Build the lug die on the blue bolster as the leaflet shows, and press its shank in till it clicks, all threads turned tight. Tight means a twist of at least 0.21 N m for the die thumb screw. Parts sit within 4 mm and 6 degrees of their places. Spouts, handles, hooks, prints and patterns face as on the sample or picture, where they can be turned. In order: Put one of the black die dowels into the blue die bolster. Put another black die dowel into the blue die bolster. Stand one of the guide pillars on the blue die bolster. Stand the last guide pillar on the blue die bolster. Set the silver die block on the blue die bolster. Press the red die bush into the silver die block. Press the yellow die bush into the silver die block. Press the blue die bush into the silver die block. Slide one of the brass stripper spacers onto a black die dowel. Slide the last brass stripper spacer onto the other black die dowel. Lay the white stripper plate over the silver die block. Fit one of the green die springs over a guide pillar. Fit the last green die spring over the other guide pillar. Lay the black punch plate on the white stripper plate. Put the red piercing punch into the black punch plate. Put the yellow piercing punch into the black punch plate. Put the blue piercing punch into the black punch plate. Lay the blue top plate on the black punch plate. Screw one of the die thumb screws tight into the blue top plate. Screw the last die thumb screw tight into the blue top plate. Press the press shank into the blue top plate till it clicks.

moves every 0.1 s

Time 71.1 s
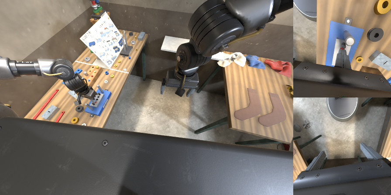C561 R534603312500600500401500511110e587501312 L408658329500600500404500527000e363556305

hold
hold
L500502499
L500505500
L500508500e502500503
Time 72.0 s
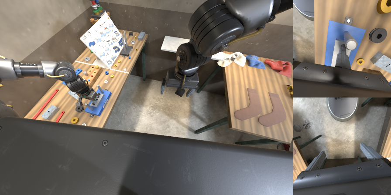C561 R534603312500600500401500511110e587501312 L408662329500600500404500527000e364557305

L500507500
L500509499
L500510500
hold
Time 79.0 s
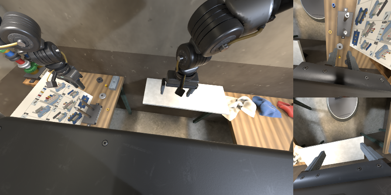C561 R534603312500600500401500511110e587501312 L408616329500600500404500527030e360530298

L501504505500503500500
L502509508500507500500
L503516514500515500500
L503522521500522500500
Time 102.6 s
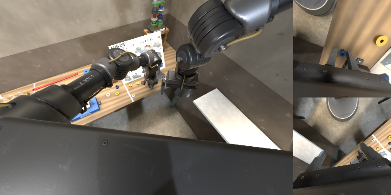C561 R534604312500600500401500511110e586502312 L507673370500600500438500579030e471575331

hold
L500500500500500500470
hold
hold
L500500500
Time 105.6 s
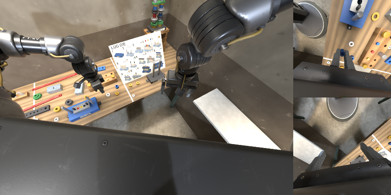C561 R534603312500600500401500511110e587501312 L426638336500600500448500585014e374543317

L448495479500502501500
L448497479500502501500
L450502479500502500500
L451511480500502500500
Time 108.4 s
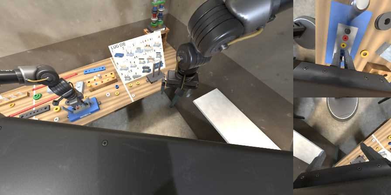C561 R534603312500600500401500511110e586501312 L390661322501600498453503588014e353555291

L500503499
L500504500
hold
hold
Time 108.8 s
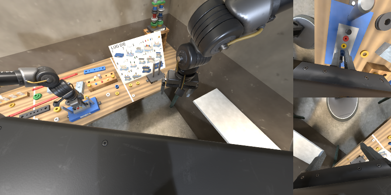C561 R534603312500600500401500511110e586501312 L390662322500600500452500588014e353555291

hold
hold
L500502500500500500510
hold
hold
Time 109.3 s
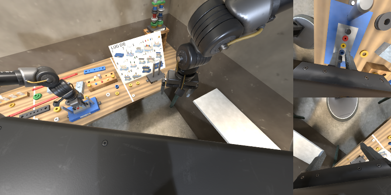C561 R534603312500600500401500511110e587501312 L390662322500600500452500588023e353555290

hold
L501500498
L501496498
L501491499
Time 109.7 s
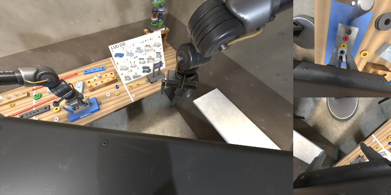C561 R534603312500600500401500511110e587501312 L390662322500600500452500588024e353555290

L500488500
L500491500
L500495500
hold
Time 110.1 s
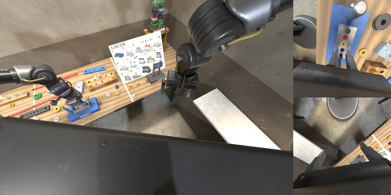C561 R534603312500600500401500511110e587501312 L390658322500600500452500588024e353554289

hold
hold
hold
L500500499500500500476
hold
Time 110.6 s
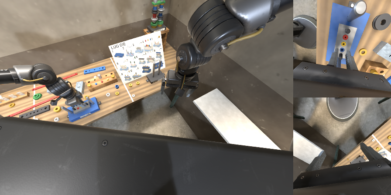C561 R534603312500600500401500511110e587501312 L390658322500600500452500588024e353554289

hold
hold
hold
hold
L500501500
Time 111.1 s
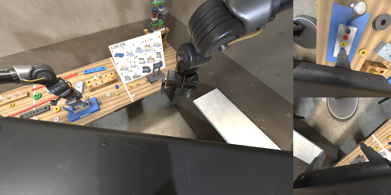C561 R534603312500600500401500511110e587501312 L390658322500600500452500588000e353554289

L500505500
L500509500
L501510500
L501509500
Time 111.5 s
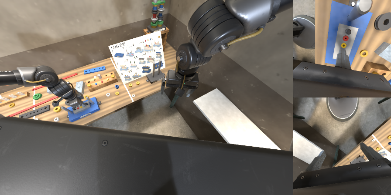C561 R534603312500600500401500511110e587501312 L391662322500600500452500588000e353555290

L500509500
L500508500
L500509500
L500510500
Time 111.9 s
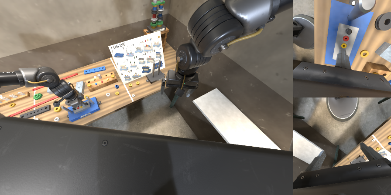C561 R534603312500600500401500511110e586501313 L390662323500600501452499588000e353556291

hold
hold
L500506500
L500502500
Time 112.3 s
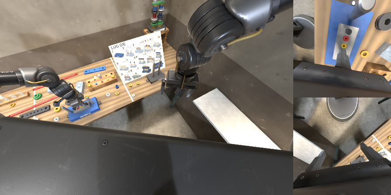C561 R534603312500600500401500511110e586501313 L390662322500600500452500588000e353556291

L500501500
hold
hold
L500497500500500500534
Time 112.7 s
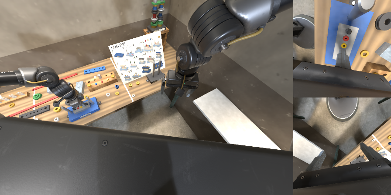C561 R534603312500600500401500511110e587501312 L390662322500600500452500588000e353556290

L500491500
L500482500
L500475500
L500467499
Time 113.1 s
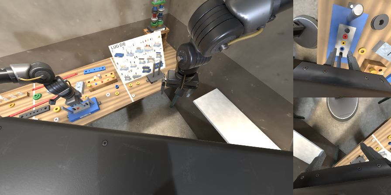C561 R534603312500600500401500511110e587501312 L390654322500600500452500588034e352553288

L501463500e495485492
L500465500e495485494
L500471500
L500480500
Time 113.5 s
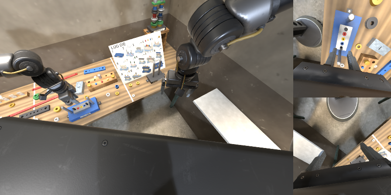C561 R534603312500600500401500511110e586501312 L390642322500600500452500588034e350548284

L500486500
L500493500
hold
hold
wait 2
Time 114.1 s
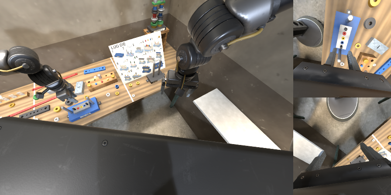C561 R534603312500600500401500511110e587501312 L390638322500600500452500588034e350547283

hold
L500501500
hold
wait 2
B500500498
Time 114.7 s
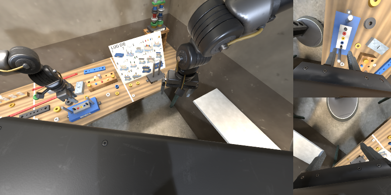C561 R534603312500600500401500511110e587501312 L390638322500600500452500588034e350547284

B500500490
B500500478
B500500466
L503499501 B500500456
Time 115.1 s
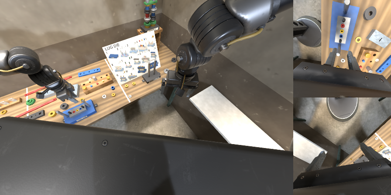C561 R534603312500600500401500511110e586501313 L391638322500600500452500588034e349547281

R503500500 B500500446
B500500437
L501500500500501500500 B500500431
B500500426
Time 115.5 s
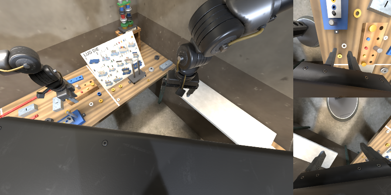C561 R534603312500600500401500511110e584501314 L391638322500600500453500588034e349547280

B500500422
B500500419
R501500499 L501499500 B500500418
B500500421
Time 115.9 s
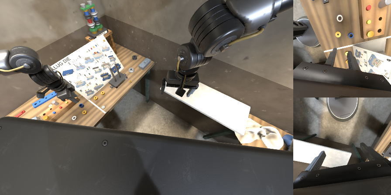C562 R534603312500600500401500511110e584501314 L391638322500600500453500588034e348547279

B500500423
B500500428
B500500433
L499500499 B500500442
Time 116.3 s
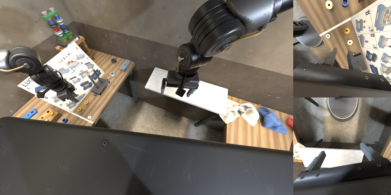C561 R534603312500600500401500511110e585501314 L391638322500600500453500588034e349547281

R499500500 B500500451
R499500500 B500500461
B500500471
L499500499 B500500483
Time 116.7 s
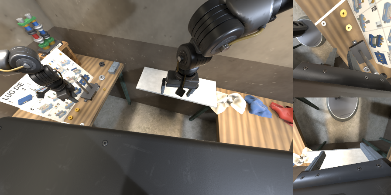C561 R534603312500600500401500511110e586501312 L391638322500600500453500588034e349547283

R498500500 L498500499500499500500
hold
hold
hold
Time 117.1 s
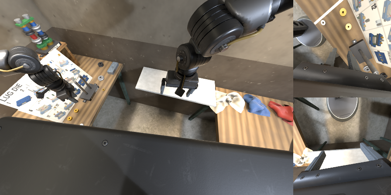C561 R534603312500600500401500511110e587501312 L390638322500600500452500588034e350547284

R501500500
hold
hold
L500500499
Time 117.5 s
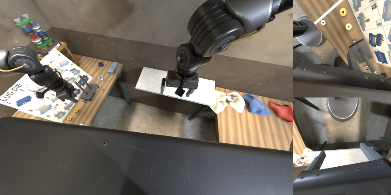C561 R534603312500600500401500511110e586501312 L390638322500600500452500588034e350547284

hold
hold
L503500505
L506500511500499500500
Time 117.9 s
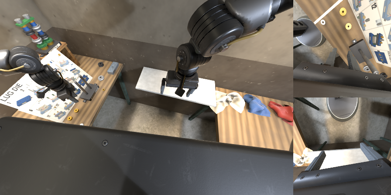C561 R534603312500600500401500511110e587501312 L391638323500600500452500588034e350547284

L511500520
L515500528500498500500
L520501538500497500500
L523502544
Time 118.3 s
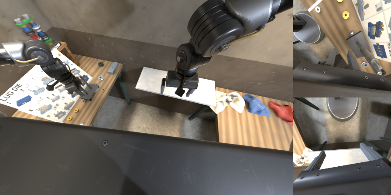C561 R534603312500600500401500511110e587501312 L398639336500600499449501586034e356546296

L525503547500498500500e532497543
L525504548501497500500e532498540
L524511546501497500500e536502538
L522521541500498500500e535511535
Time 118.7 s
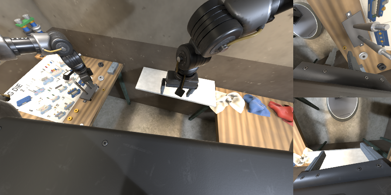C561 R534603312500600500401500511110e586501312 L407642355500600499446501584034e369546313

L517533533500498500500e532520529
L513541525501497500500e527524521
L507542514
L503537507501498500500
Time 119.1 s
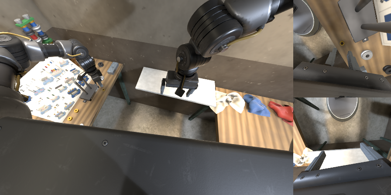C562 R534604312500600500401500511110e586501312 L412659364500600499444501583034e381555322

L500527502501498500500
L500517500
L500508499
hold
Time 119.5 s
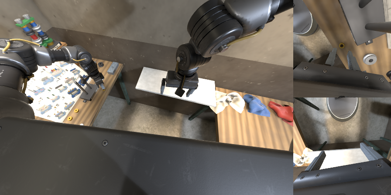C561 R534604312500600500401500511110e587501312 L412665365500600500442500582034e384560323

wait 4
L500499500
hold
hold
hold
L499504498502500497500
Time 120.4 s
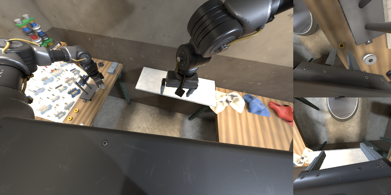C561 R534604312500600500401500511110e587502312 L412665365500600500442500582034e383560323

L499509497504500494500
L497516495505500492500
L497520495505500492500
L497518496504500495500
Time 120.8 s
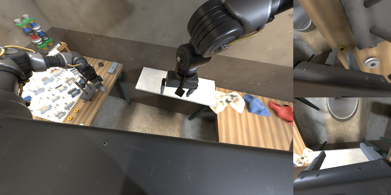C561 R534604312500600500401500511110e587502312 L411671363510599506442501582034e377564318

L499513499
L500507500
hold
hold
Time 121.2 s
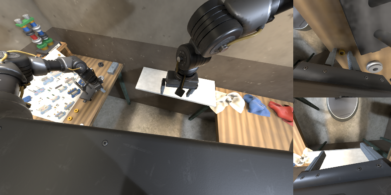C562 R534604312500600500401500511110e586502312 L411674363511599508442500582034e377567317

L500500499
hold
hold
L501500500500500500466
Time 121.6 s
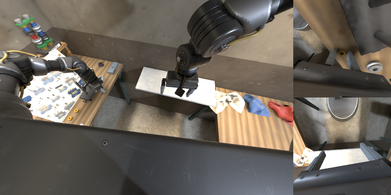C561 R534604312500600500401500511110e587502312 L411674363511599508442500582034e377567317

hold
hold
hold
hold
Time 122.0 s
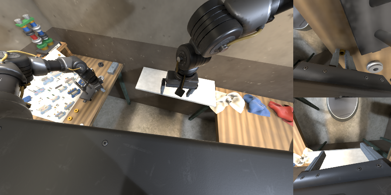C561 R534604312500600500401500511110e587502312 L411674363511599508442500582017e377567317

hold
L500499500
L500494500
L500487499
L500476498
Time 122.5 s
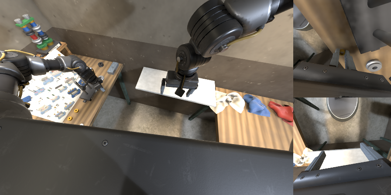C561 R534604312500600500401500511110e586502312 L411673362511599508442500582017e376565316

L500466497
L499456491e484472490
L498452483e480470485
L497456471e477474480
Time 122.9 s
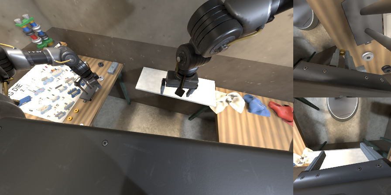C562 R534604312500600500401500511110e587501312 L411655359511599509442499582017e369555312

L495465461
L490475453
L483484451
L472489456
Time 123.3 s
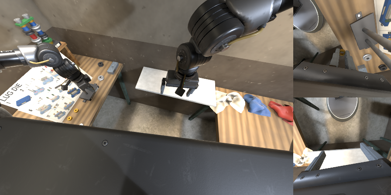C561 R534603312500600500401500511110e587501312 L407643341511599509442499582017e358549298

L462490463
L454490473
L451491480
L454492487
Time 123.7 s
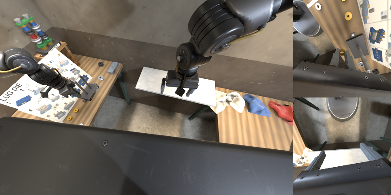C561 R534603312500600500401500511110e587501312 L389639329512599508442500582017e348549278

L461494491
L472495495
L482497498
L491498499
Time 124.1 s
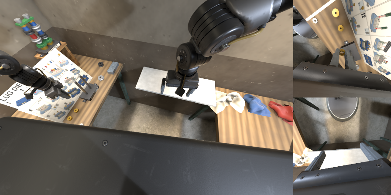C561 R534603312500600500401500511110e587501312 L377637326512599508442500582017e345549269

hold
hold
hold
B497500498
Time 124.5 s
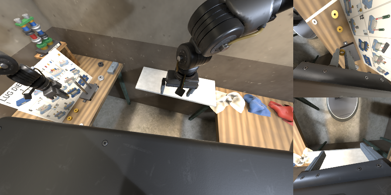C561 R534603312500600500401500511110e587501312 L376637326511599508442500582017e345549268

B489500493
B477500486
B464501478
R501498494 L501498496 B453501472
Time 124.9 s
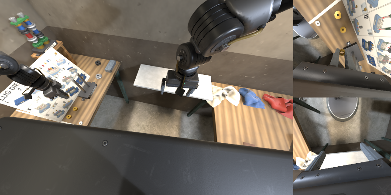C562 R534603311500600499401500511110e587501310 L376637325511599507442501582017e345549266

B446502468
B440502464
B435502461
B432502461
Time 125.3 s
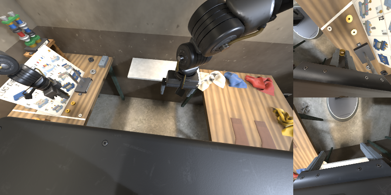C562 R534603312500600500401500511110e586501316 L376637326511599508442500582017e344549269

B434502461
R500499498 B438502462
L501499500 B444502466
B452502471
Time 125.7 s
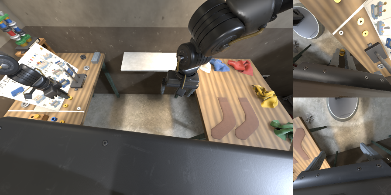C561 R534603312500600500401500511110e586501317 L376637327511599508442500582017e344549271

L500501503 B463501478
B474501486
L498502502 B486501493
R499501503 L499501501 B493500503
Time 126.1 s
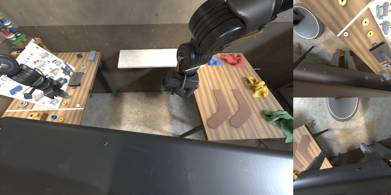C561 R534603312500600500401500511110e587501313 L376637327511599508442500582017e345549270

B489500517
B477500534
L498499496 B466499549
R496496491 B458498563
